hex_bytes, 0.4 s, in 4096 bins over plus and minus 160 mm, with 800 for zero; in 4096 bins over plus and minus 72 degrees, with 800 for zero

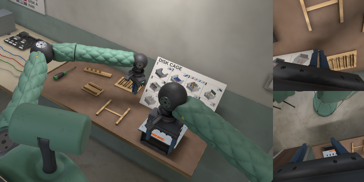R 172 692 611, 0 100 0, -86 0 52, 80. L 112 943 1205, -1 100 1, -57 -1 82, 8. Base. Camera 1034, 8 61 79, 99 -13 0

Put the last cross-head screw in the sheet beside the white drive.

8037FA8007FD80080045D7CB25B73E80A805609FFF800800800
